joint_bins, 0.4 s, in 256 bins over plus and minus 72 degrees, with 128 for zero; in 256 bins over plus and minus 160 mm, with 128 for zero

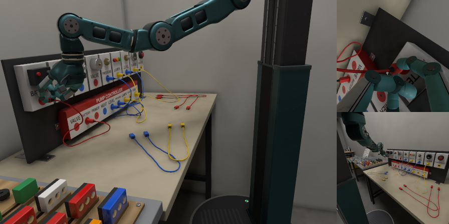R joints -28 61 45 -3 -102 43, 698 243 202, 68 -19 -71, 68 -20 71, 23, tips 0 27 114, 14 8 151, -14 8 151. Torso joints 673. Base. Camera 312 962 372, 3 -95 -30, -100 -1 -5

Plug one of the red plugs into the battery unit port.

131 148 80 129 155 127 13 128 128 128 128 128 128 128 128 128 128 128 128 128
